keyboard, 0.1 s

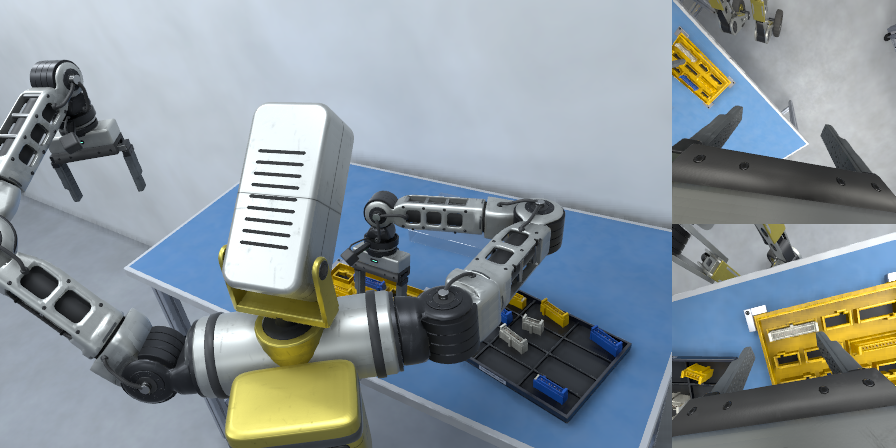R -53 849 904, -15 97 -21, -81 0 59, 86. L -502 487 902, 0 100 0, -100 0 -3, 110. Base. Camera 927, -10 57 81, 99 17 0

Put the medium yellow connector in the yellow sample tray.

R> d25 r4 s2 e2
